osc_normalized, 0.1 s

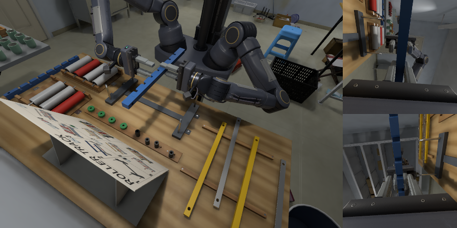R 458 -24 1003, -3 100 0, -1 0 -100, 37. L 423 10 1003, 2 -100 0, 0 0 100, 18. Camera 878 279 1372, -57 -27 -77, -50 86 7

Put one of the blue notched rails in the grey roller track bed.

[0.000, 0.044, 0.001, 0.000, 0.000, 0.000, 0.32, 0.000, 0.000, 0.000, 0.000, 0.000, 0.000, 1.00]
